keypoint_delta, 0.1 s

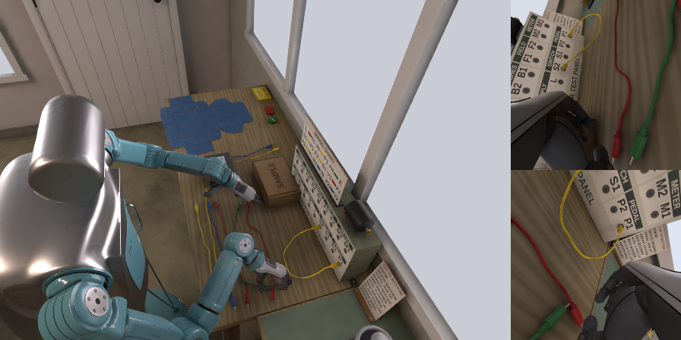R 89 1007 420, 4 90 -43, 100 -1 7, 13, tips 17 27 107, 17 67 107, 6 43 74. L 9 1007 785, 21 91 37, -88 2 47, 12, tips 17 -28 106, 17 -67 107, 6 -43 74. Base. Camera 1800, 2 73 69, 100 -3 0

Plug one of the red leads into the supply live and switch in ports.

R500531499504501503495501502t500501500i500500500m500500499 L499531500500500500500500500t500500500i500500500m500500500
